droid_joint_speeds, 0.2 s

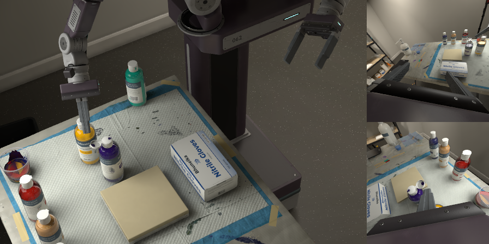R joints 103 57 97 71 47 36, 139 -639 955, 65 -24 -72, -34 -94 0, 0. L joints -6 20 145 114 55 -13, 388 -46 1135, 40 -79 -46, -88 -19 -43, 110. Torso joints 763. Camera 1376 -936 2306, -60 31 -74, 49 87 -4

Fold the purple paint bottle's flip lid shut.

[0.00, 0.01, -0.04, -0.05, 0.02, 0.05, 1.00, -0.01, 0.00, 0.00, 0.01, 0.00, 0.00, 0.00, 0.000]
